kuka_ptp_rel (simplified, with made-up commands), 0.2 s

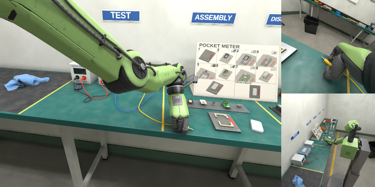R joints 31 31 46 -110 155, 399 -520 -5, 2 -21 -98, -100 -10 0, 13, tips 17 28 106, 17 67 108, 6 44 74, -10 41 66. Torso joints 744. Base. Camera -88 -461 367, 88 21 -44, 24 -97 3

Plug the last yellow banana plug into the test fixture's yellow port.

PTP_REL {A1 0.03, A2 0.01, A3 -0.06, A4 0.04, A5 -0.02}
SET_thumb({thumb_x 1.6, thumb_y 1.4, thumb_z 1.1})
SET_index({index_x 0.8, index_y -2.2, index_z -0.1})
